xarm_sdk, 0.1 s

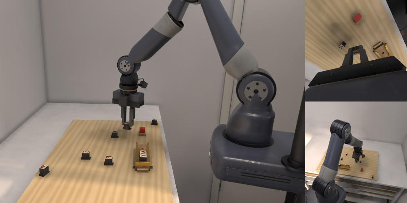R 494 -30 896, 1 0 -100, -99 14 -1, 21. Base. Camera 188 870 1269, 22 -93 -29, -97 -24 4
arm.set_servo_cartesian([494.1, -30.4, 895.6, -179.4, 0.0, -98.3])
arm.set_gripper_position(162)
base.move(0.0, 0.0, 0.0)

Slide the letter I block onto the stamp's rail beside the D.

arm.set_servo_cartesian([443.4, -4.8, 888.5, -179.5, -0.1, -78.5])
arm.set_gripper_position(0)
base.move(0.0, -0.1, 0.0)
